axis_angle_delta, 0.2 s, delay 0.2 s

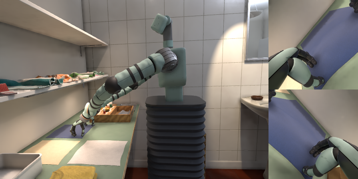R 605 -6 13, 4 0 -100, 100 3 4, 34, tips 12 14 104, 18 61 105, 3 62 105. L 598 182 14, 4 1 -100, -100 -2 -4, 35, tips 12 -14 105, 18 -61 105, 4 -62 105. Base. Camera 77 1150 438, 14 -98 -14, -99 -14 -4

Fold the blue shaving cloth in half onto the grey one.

right position: 0.2 0.0 -0.2; rotation: -0.01 -0.93 -0.36 0.2; gripper: 2.7; thumb: 0.1 0.7 0.0; index: 0.0 -0.4 -0.1; middle: 0.0 -0.2 -0.1
left position: 0.2 0.0 -0.3; rotation: -0.17 -0.97 0.16 0.2; gripper: 2.8; thumb: 0.2 -0.7 -0.1; index: 0.0 0.4 0.0; middle: 0.0 0.3 -0.1
base: 0.0 0.0 0.0
